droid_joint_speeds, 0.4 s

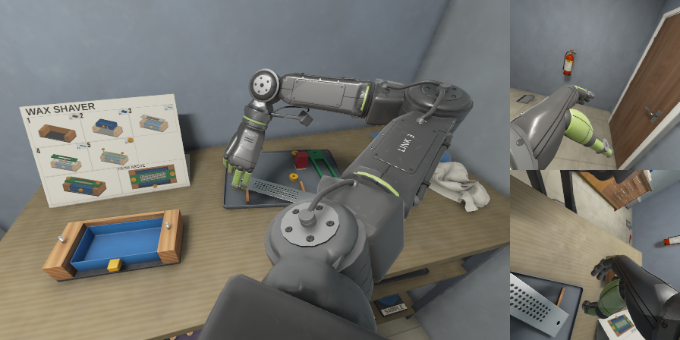R joints 69 117 -67 116 126 -79 -104, 251 -466 143, 30 -20 -93, -10 97 -24, 53, tips 15 13 124, 24 81 125, 6 81 125, -10 40 66, -21 39 60. L joints 127 60 -73 121 62 -98 123, 460 258 494, 78 -35 -52, -51 -84 -20, 96, tips 15 12 123, 21 -106 124, 4 -106 125, -13 -107 122, -28 -104 102. Torso joints 362. Base. Head -67 40. Camera 53 -79 521, 30 -71 -64, -92 -40 0

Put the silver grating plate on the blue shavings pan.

[-0.15, -0.09, -0.21, -0.89, 0.27, -0.59, -0.37, 0.44, 0.000, 0.000, 0.000, 0.000, 0.000, 0.000, 0.000, 0.000, 0.000, 0.000, 0.000, 0.000, 0.000, 0.000, 0.000, 0.00, 0.00, 0.00, 0.00, 0.00, 0.00, 0.00, 0.00, 0.000, 0.000, 0.000, 0.000, 0.000, 0.000, 0.000, 0.000, 0.000, 0.000, 0.000, 0.000, 0.000, 0.000, 0.000, 0.000, 0.000, 0.000, 0.000, 0.00, 0.00]
